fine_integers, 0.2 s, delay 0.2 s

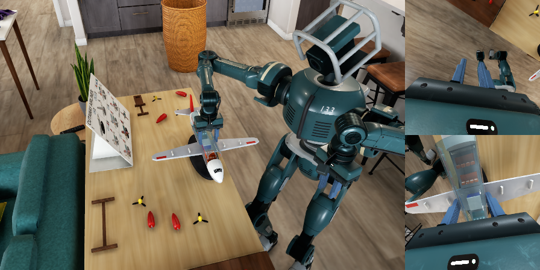R 305 -322 157, 0 0 -100, 87 -50 0, 57. L 404 230 377, 1 0 -100, -26 -96 0, 29. Base. Camera 1078 421 1069, -54 -55 -64, -71 70 1
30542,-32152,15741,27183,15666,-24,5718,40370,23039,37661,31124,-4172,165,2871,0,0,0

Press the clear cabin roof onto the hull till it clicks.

30535,-32210,15476,27157,15685,-38,4615,40354,23032,37669,31129,-4176,170,2871,-2,-2,-1
